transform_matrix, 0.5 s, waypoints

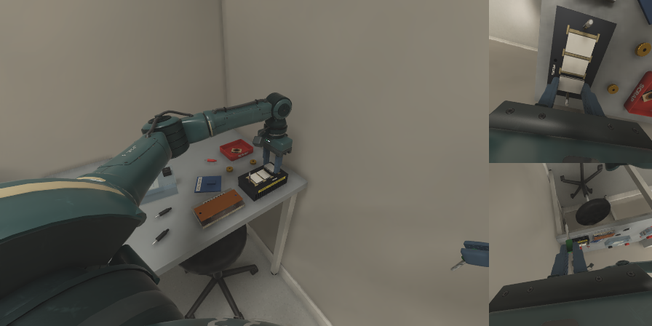R 409 -147 190, 21 67 -71, -95 32 2, 10. L 562 268 70, 0 0 -100, 31 95 0, 43. Base. Head 36 37. Camera 100 51 457, 65 47 -60, 58 -81 0
right matrix: -0.238 -0.948 0.210 0.409 -0.672 0.317 0.669 -0.147 -0.701 0.018 -0.713 0.190; gripper: 0.010
left matrix: -0.950 0.311 0.004 0.562 0.311 0.950 -0.005 0.268 -0.005 -0.003 -1.000 0.070; gripper: 0.043
base: 0.000 0.000 0.000
head: 0.623 0.643

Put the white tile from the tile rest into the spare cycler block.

right matrix: -0.233 -0.949 0.212 0.409 -0.679 0.315 0.663 -0.147 -0.696 0.011 -0.718 0.190; gripper: 0.000
left matrix: -0.951 0.311 0.004 0.563 0.311 0.951 -0.005 0.267 -0.005 -0.003 -1.000 0.058; gripper: 0.032
base: 0.000 0.000 -0.001
